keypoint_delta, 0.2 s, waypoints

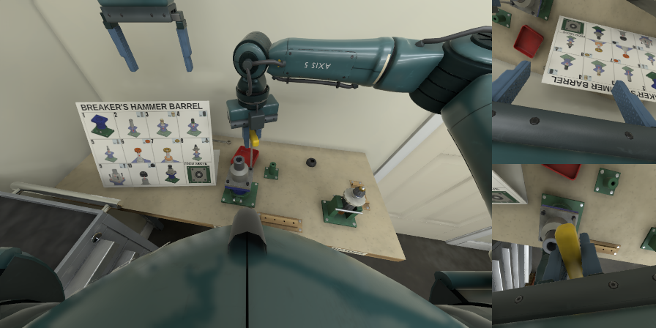R 15 314 344, 1 100 1, 97 -1 25, 17. L -182 137 393, 0 100 0, -100 0 0, 110. Base. Head 0 50. Camera 544, 0 77 64, 100 0 0

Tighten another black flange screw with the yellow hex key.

R499500500521500495479500504 L500500500 E500499
